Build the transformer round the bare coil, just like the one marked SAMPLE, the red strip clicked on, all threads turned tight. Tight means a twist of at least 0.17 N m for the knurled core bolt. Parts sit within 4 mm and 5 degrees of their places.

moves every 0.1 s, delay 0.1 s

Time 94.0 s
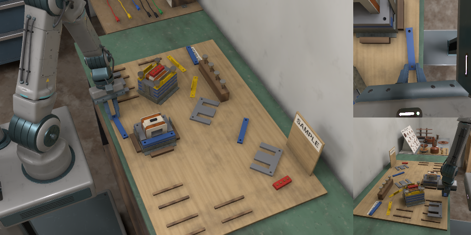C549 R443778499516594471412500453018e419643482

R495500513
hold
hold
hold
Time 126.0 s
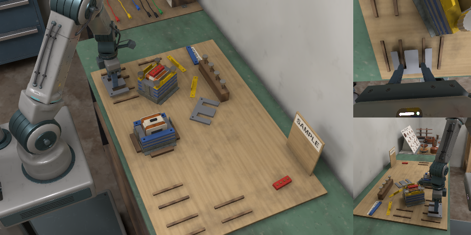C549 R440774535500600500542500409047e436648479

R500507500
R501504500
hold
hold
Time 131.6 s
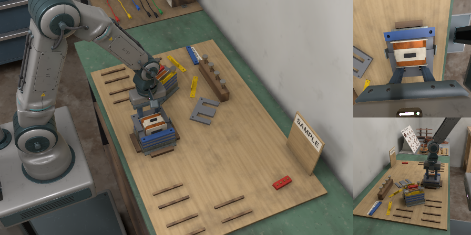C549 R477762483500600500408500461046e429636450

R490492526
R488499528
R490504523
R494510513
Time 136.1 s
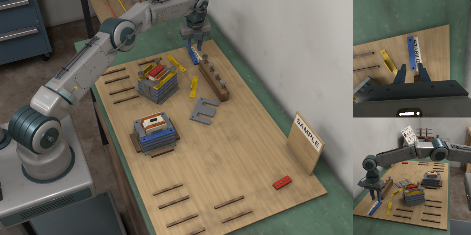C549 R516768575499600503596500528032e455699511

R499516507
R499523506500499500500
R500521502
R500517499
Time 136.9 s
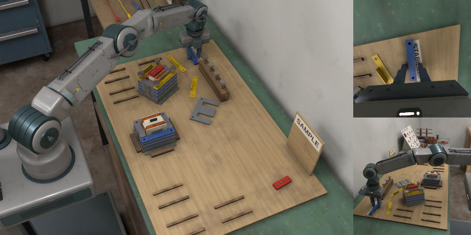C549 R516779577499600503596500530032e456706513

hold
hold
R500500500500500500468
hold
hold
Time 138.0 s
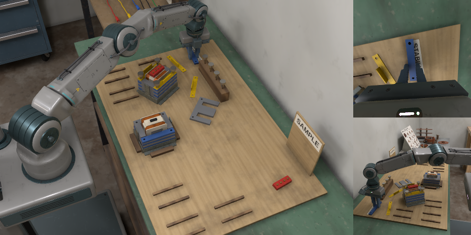C549 R516776577499600503595500530018e455704512

R493460477500488500500
R487458464500480500500
R484463453499475499500
R482469446499472499500
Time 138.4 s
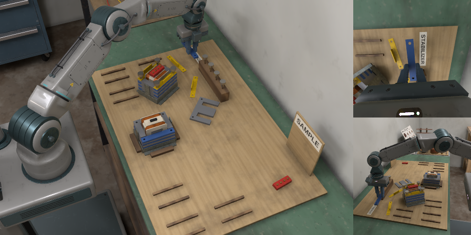C549 R512761564499600503585499552018e448679506

R482473444499471500500
R482475443499470500500
R483477443499469500500
R482483442499469500500
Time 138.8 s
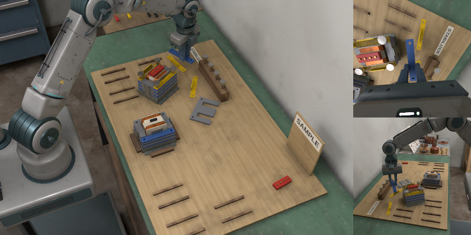C549 R505751541499600502557499582018e441658491

R482491440499468501500
R482499439499468501500
R481502439500468500500
R481505439500468500500
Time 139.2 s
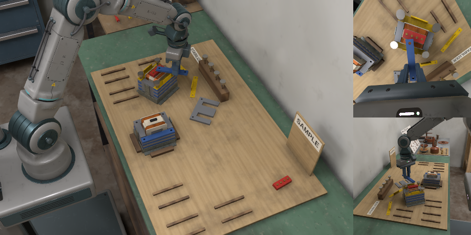C549 R498749517498600501516500599018e436645474

R481507439499468501500
R483508442499469501500
R485508448499472501500
R488506461500479500500
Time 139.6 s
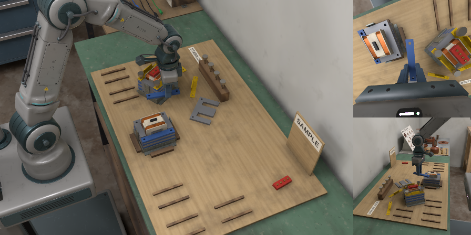C549 R491752493497600499473500596018e431639461

R492504475500486500500
R497502489
hold
R500500500
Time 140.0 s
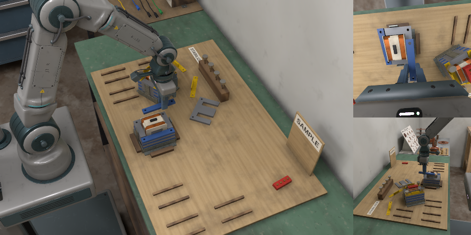C549 R489754487497600499461500592018e430638458

hold
hold
R500504500498500503500
R500509500497500506500
R501514500
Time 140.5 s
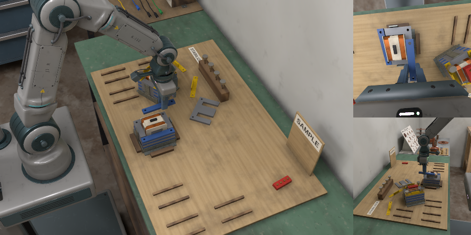C549 R489755487495600497461500592018e432639460

R500516499
R500515498
R500514499
R500510499
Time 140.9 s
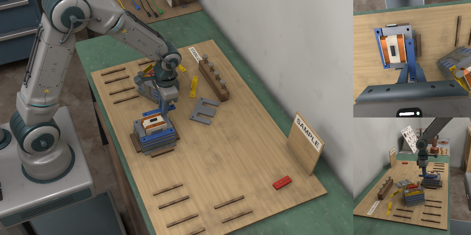C549 R489761486492600496461500592018e436641462

R500505500500500500510
R500502500500500500505
hold
R501500500
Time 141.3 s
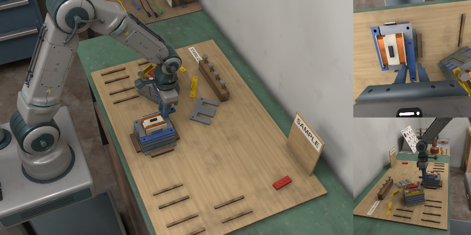C549 R489763486492600496461500592028e437642462

R503499501
R510499504
R516500507
R519500508
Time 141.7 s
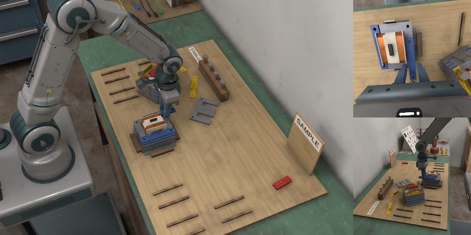C549 R491763487492600496461500592023e439643463

R516500506
R509500504
hold
hold
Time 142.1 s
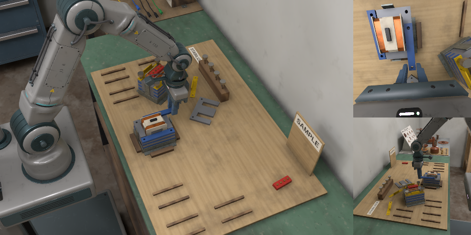C549 R497763490492600496461500592023e442645465

hold
R501500499500500500477
hold
R500500500
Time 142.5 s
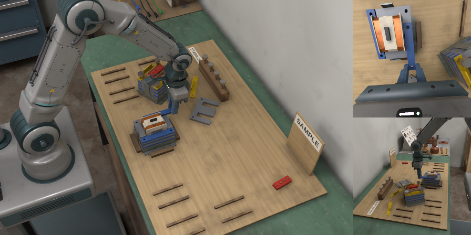C549 R497763490492600496461500592018e442645465

hold
R499500500
R495500498
R491500496
R486500494
R484500493
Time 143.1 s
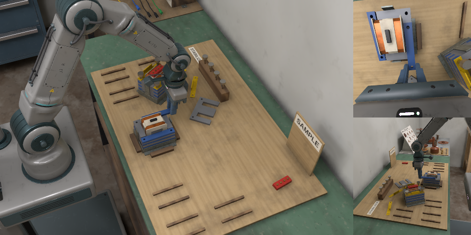C549 R495763489492600496461500592018e440643464

R485500493
R488500495
hold
R497500499
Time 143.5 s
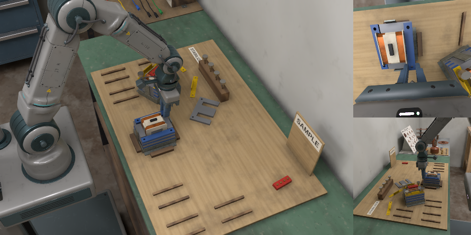C549 R489763486492600496461500592018e437642462

hold
hold
R500500500500500500510
R500500500500500500505
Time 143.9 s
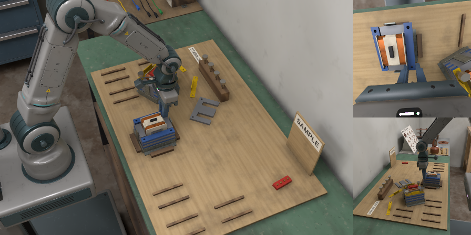C549 R489763486492600496461500592028e437642462

hold
hold
R501494500
R501485500
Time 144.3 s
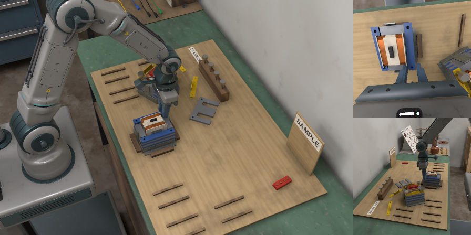C549 R489762486492600496461500592023e437641462

R503479502501494500500
R508481504502484500500
R516491507502470500500
R524502511503456500500
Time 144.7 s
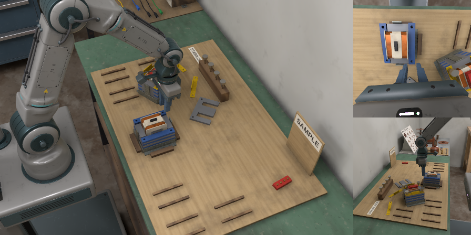C549 R492756488493600497443499582023e435640460

R529509514504447500524
R531512515505443499500
R531512514505442499500e528516501
R531512514504442499500
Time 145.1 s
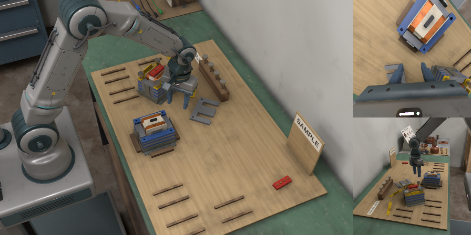C549 R504760493495600498402495519047e447646460

R531511515503442498500
R531511515503441498500
R530511514503442498500
R530512514503444498500
